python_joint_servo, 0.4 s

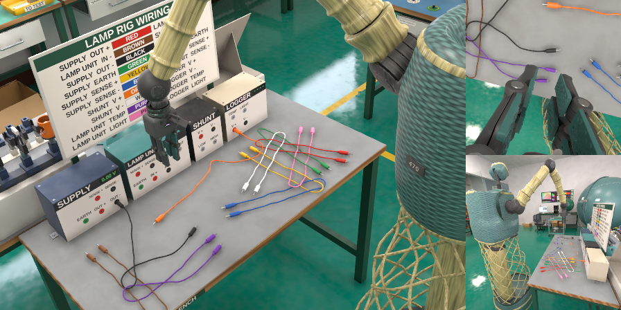R joints 148 26 -15 111 -25 -32 67, 627 -507 1106, 0 -1 -100, -96 -29 0, 24. Torso joints 805. Base. Camera 936 714 2064, -30 -73 -62, -89 44 -8
arm.servo_j([2.580, 0.449, -0.268, 1.945, -0.429, -0.556, 1.174])
arm.gripper.move(0.024)
torso.move(0.805)
base.move(0.000, 0.000, 0.000)

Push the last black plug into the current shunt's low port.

arm.servo_j([2.585, 0.452, -0.268, 1.944, -0.434, -0.562, 1.177])
torso.move(0.793)
